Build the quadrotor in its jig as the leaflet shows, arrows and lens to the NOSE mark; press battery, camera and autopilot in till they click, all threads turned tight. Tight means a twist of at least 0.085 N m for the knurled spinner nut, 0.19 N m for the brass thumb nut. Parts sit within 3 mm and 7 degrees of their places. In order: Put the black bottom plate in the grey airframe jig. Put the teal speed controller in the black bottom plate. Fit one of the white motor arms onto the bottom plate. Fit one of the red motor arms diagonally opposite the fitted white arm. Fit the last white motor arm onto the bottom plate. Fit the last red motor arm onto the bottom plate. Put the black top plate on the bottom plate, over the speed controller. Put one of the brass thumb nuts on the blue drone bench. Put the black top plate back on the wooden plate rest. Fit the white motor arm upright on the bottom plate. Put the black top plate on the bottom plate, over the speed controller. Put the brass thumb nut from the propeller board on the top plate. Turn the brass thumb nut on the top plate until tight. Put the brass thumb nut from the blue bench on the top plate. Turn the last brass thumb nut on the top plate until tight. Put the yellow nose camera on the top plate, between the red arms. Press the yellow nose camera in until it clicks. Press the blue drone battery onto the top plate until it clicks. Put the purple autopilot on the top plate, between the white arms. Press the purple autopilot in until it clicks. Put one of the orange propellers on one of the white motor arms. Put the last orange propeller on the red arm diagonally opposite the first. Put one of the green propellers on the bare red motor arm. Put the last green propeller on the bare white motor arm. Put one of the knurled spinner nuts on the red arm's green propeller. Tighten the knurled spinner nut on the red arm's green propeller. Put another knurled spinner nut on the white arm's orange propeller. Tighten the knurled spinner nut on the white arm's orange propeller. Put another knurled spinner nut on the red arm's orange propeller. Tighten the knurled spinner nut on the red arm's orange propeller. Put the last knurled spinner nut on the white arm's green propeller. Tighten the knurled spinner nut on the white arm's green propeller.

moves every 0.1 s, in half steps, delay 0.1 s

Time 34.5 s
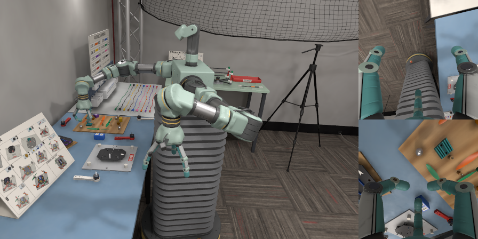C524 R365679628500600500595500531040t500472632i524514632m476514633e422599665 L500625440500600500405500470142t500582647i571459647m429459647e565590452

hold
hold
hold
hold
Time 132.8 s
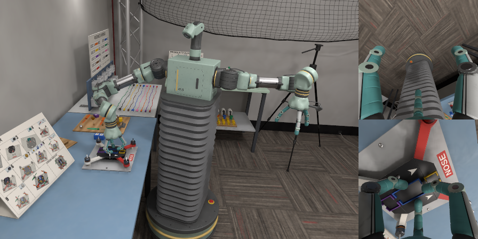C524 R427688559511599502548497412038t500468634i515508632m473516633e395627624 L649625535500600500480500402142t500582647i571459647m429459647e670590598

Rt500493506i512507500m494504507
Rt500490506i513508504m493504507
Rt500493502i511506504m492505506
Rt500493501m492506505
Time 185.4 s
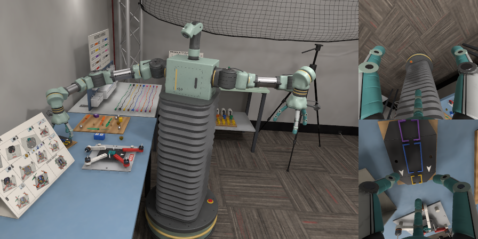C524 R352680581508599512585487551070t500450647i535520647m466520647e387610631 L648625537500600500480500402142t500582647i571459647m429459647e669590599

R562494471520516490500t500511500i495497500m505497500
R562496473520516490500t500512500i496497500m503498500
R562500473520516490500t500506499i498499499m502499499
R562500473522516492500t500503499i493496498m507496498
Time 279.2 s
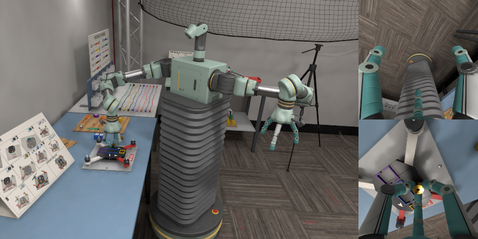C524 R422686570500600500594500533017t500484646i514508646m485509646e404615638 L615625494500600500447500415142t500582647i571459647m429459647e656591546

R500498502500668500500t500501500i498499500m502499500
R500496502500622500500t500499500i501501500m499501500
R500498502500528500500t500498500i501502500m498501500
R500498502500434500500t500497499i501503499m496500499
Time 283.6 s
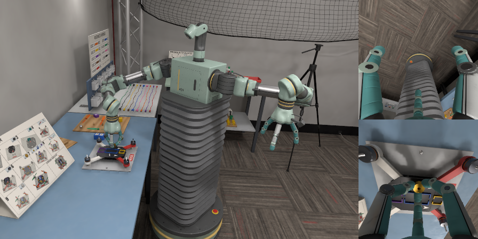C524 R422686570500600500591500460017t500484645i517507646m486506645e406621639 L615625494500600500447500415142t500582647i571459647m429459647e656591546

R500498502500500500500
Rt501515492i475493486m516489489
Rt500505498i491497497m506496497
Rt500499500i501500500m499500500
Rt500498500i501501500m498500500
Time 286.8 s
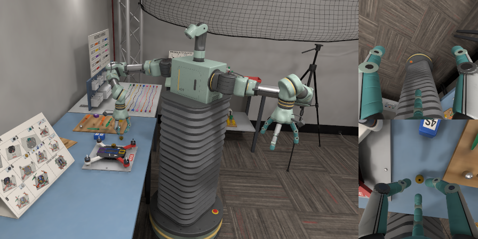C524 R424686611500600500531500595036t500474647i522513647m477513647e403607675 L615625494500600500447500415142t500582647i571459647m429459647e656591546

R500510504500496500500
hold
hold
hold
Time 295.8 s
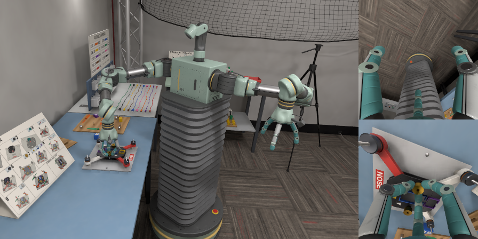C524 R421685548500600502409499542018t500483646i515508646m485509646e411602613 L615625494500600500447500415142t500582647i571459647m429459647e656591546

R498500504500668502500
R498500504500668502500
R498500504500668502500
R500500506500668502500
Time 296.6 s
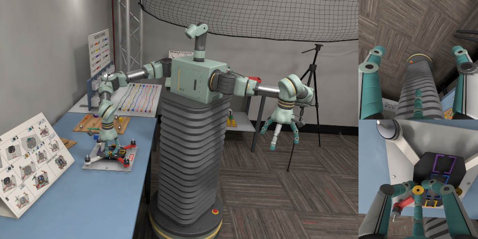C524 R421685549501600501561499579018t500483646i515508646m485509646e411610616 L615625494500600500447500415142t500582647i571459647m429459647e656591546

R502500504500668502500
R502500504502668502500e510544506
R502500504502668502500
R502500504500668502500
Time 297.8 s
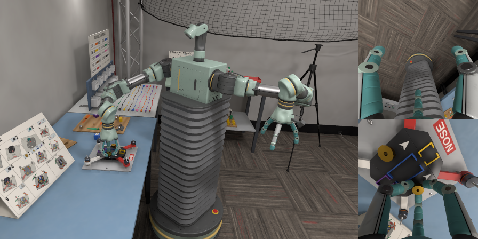C524 R422685549500600500553500415026t500479646i517511646m481510647e413622618 L615625494500600500447500415142t500582647i571459647m429459647e656591546

R498492502498336500500m497502500
R500494502500334500500i503501500
R500496502500332500500
R500496502500332500500
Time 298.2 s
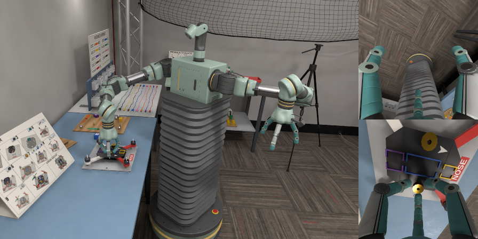C524 R421685548500600500599500487034t500475646i521512646m478512647e411615618 L615625494500600500447500415142t500582647i571459647m429459647e656591546

R500498502500332498500t500500501
R500498504500332498500
R500498504500332500500
R500496504498334500500
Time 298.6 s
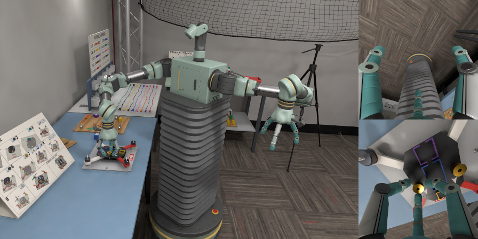C524 R421685548500600501572499569034t500475647i521512647m478512647e410609616 L615625494500600500447500415142t500582647i571459647m429459647e656591546

R500496504498336500500
R500498504500338500500e500478492
R500498502500336500500
R500498502500334500500
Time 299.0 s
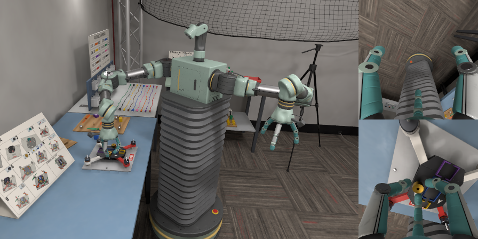C524 R421685549500600500504500600034t500475647i521512647m478512647e410606615 L615625494500600500447500415142t500582647i571459647m429459647e656591546

R500496502500334500500
R500496502500332500500
R500498504500332500500
R500498504500332500500
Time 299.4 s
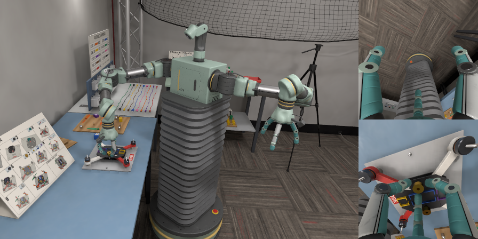C524 R421685548499600500425499566034t500475647i521512647m478512647e410602614 L615625494500600500447500415142t500582647i571459647m429459647e656591546

R498498504500332500500
R500496502500332500500t500504500i497498500m503498500
R500496502500332500500t500506500i496498500m505497500
R500496502500338500500t500506500i496498500
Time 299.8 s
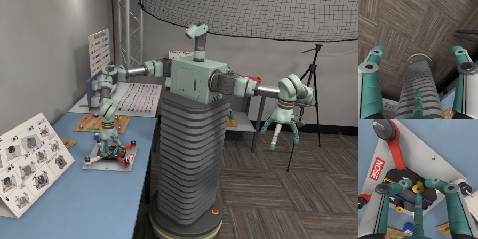C524 R421685549499600500404499471029t500478647i520511647m480511647e411597612 L615625494500600500447500415142t500582647i571459647m429459647e656591546

R500498502500378500500t500506500i496498500m505497500
R500498502500426498500t500506500i496497500m505497500
Rt500501499i496497500m505497500
Ri498499500m501500499
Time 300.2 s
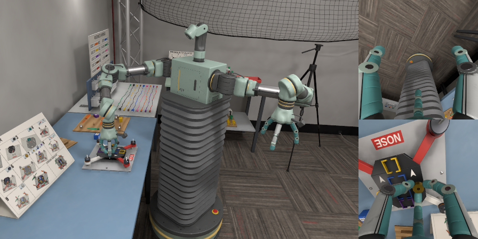C524 R421685549500600500432500426021t500482648i516509647m484508648e411595612 L615625494500600500447500415142t500582647i571459647m429459647e656591546

R500498502500498500500t500507497i494497497m508497496
Rt500513495i489493493m513494493
R500498504500524500500
R500498502500570500500i489493494
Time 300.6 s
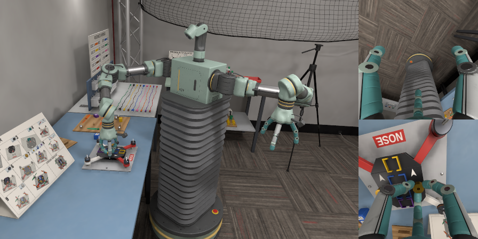C524 R421685549500600500432500427019t500483647i515509646m485508647e411595612 L615625494500600500447500415142t500582647i571459647m429459647e656591546

R500498502500618500500i488493494m513494494
R500498502500650500500t500510496i489493494m512494494e498528508
R500498502500662502500t500511495i487493493m513493493
R500498502500666502500t500513494i485492492m514492492
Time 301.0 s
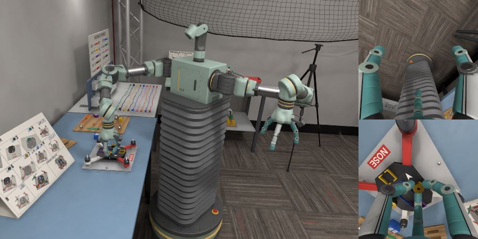C524 R421685549500600500403500475019t500483647i516509646m485508647e411597612 L615625494500600500447500415142t500582647i571459647m429459647e656591546

R500498502500668502500t500514493i484491491m516491491
R498498502500668500500t500514494
R498498502498668500500
R498498502500668500500
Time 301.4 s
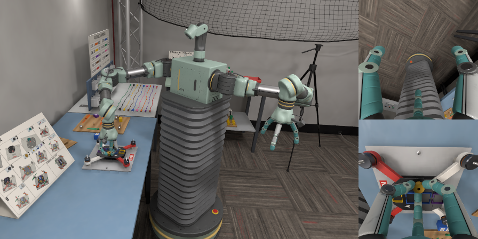C524 R422685548500600501427500568018t500484647i515509646m485508646e410602614 L615625494500600500447500415142t500582647i571459647m429459647e656591546

R498498504500668502500
R498498504500668500500
R500500504500668500500
R500500504500668500500
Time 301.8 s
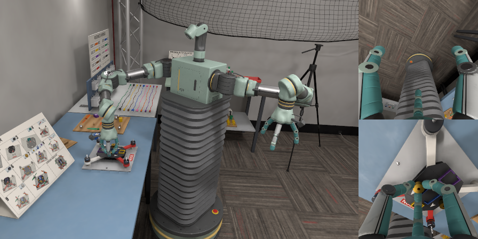C524 R421685548500600500507500600018t500484647i515509646m485508646e410606615 L615625494500600500447500415142t500582647i571459647m429459647e656591546

R500500504500668500500
R500498504500668500500
R500498504500668500500
R500498504502668500500
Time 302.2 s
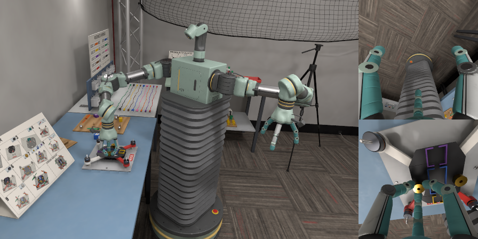C524 R421685548500600500583500556018t500484647i515509646m485508646e410611617 L615625494500600500447500415142t500582647i571459647m429459647e656591546

R502500504500668500500e510544504
R502500504500668500500
R502500504500668500500
R502498504500668500500
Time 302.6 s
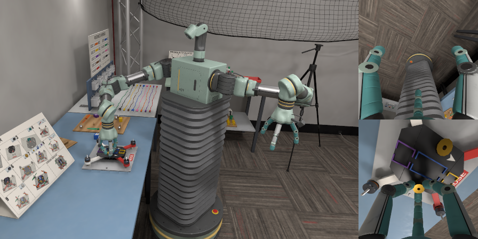C524 R421685548500600500598500481018t500484647i516509646m485508646e411616618 L615625494500600500447500415142t500582647i571459647m429459647e656591546

R502500504500668500500t500507497i491495496m509495496
R502498502500668500500t500501500i499499500m501499500
R502498502500622500500t500499500i501501500m499501500
R502498502500528500500t500498500i502501500m498501500
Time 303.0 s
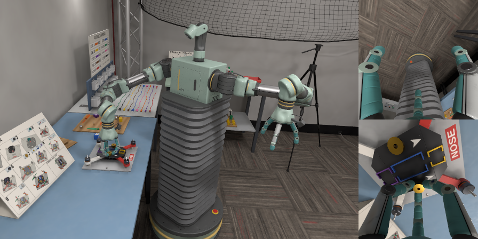C524 R421685549500600500539500408021t500482648i517509647m484509647e413623619 L615625494500600500447500415142t500582647i571459647m429459647e656591546

R502498502500434500500t500497499i503502499m497502499
R500498502498370500500t500492499i506504499m494503499
R500496502498344498500i504503500m494504499
R500496502500334498500t500496500m496503500
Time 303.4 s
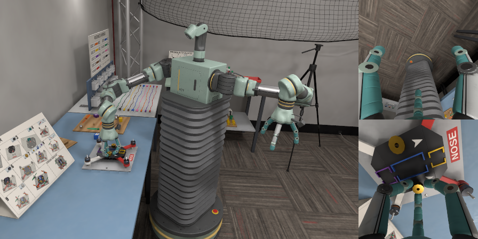C524 R421685549500600500575500434033t500475647i521512646m479512646e412620619 L615625494500600500447500415142t500582647i571459647m429459647e656591546

R500496502500332500500m499501501
R500498504500332500500
R500498504500332500500
R498496504500334500500
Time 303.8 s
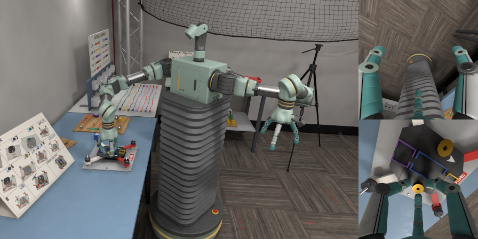C524 R421685548500600500600500507035t500475647i522513646m478513647e411615617 L615625494500600500447500415142t500582647i571459647m429459647e656591546

R498496502500332500500
R500496502500332500500
R500498502500332498500
R500498502500332498500
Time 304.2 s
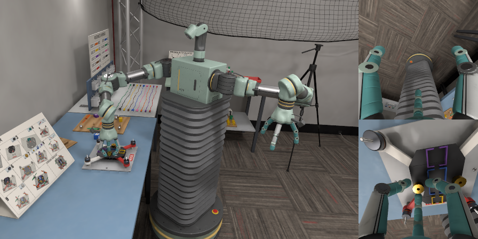C524 R421685548500600501547499588035t500475647i522513646m478513647e410608616 L615625494500600500447500415142t500582647i571459647m429459647e656591546

R500498504500334498500
R500496502498332500500
R500496504498332500500
R500496502498332500500
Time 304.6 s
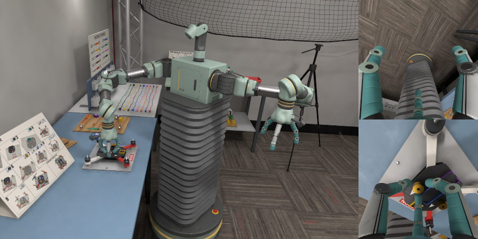C524 R421685548500600500461499592035t500475647i522513646m478513647e410603614 L615625494500600500447500415142t500582647i571459647m429459647e656591546

R500498504500332500500
R500498504500332500500e502484492
R500498504500332500500
R500498502500332500500
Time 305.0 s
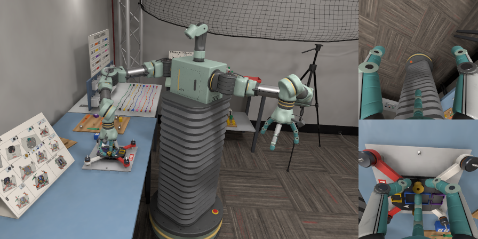C524 R421685548499600500404499526035t500475647i522513646m478513647e410600613 L615625494500600500447500415142t500582647i571459647m429459647e656591546

R500498504500334500500t500505500i496497500m505497500
R500496502500332500500
R500498504500356500500t500505500m505497500
R500498502500402500500t500505500i496498500m505497500
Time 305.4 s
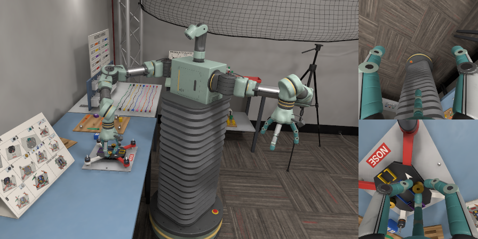C524 R421685549499600500418499442026t500479647i519511646m482510647e411596612 L615625494500600500447500415142t500582647i571459647m429459647e656591546

Rt500505500i496498500m505497500
R500498502500482500500t500505500i496498500m505497500
Rt500502499i498499499m504498498
Rt500507496i493495496m510495494
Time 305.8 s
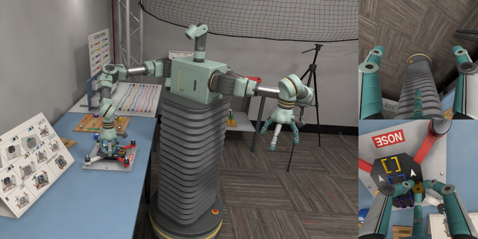C524 R421685549499600500433499426021t500482648i516510647m484509648e411596612 L615625494500600500447500415142t500582647i571459647m429459647e656591546

R500498502500504500500t500512494i487492493m515492491
R500498502500544500500t500514493i485491491m517491490
R500498502500594500500
R500498502500636500500t500513494i486492492
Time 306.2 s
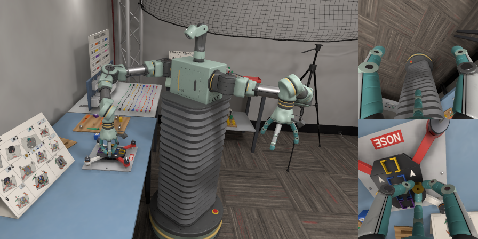C524 R421685548499600500421500438019t500483646i515508646m486509647e411596612 L615625494500600500447500415142t500582647i571459647m429459647e656591546

R500498502500658500500t500509496i490495495m511492494
R500498502500664500500t500510495i488494494m512491493
R500498502498668500500t500511495i487493493m514490492
R500498502498668500500t500513494i485493492m515489491
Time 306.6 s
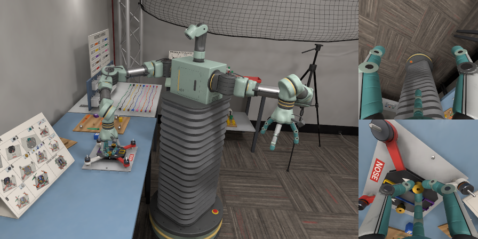C524 R421685548500600501400500507019t500483646i516508646m486509647e411598612 L615625494500600500447500415142t500582647i571459647m429459647e656591546

R500498502500668500500
R500498502500668500500
R500498502500668500500
R500498502500668502500e502534510
